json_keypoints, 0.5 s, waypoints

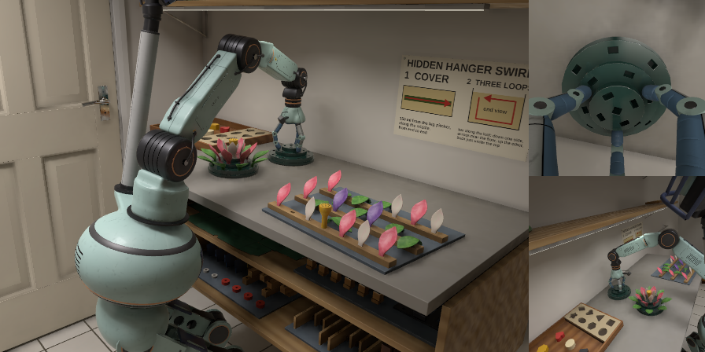R 485 324 54, 0 1 -100, -15 99 1, 76, tips 0 -46 146, 40 22 146, -40 24 146. Base. Camera -261 -1194 499, 37 87 -32, 92 -38 2
{"arm": {"points": [484.1, 322.5, 174.4, 491.6, 276.8, 53.9, 477.5, 371.4, 55.0], "thumb": [0.0, -45.6, 146.4], "index": [39.9, 22.1, 146.2], "middle": [-39.7, 23.7, 146.2]}, "base": [0.0, 0.0, 0.000]}

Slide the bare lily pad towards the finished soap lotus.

{"arm": {"points": [484.9, 322.5, 183.0, 492.2, 276.9, 62.3, 478.0, 371.8, 63.7], "thumb": [0.0, -48.2, 146.6], "index": [38.9, 22.1, 147.2], "middle": [-39.6, 23.8, 146.3]}, "base": [0.0, -0.2, 0.000]}
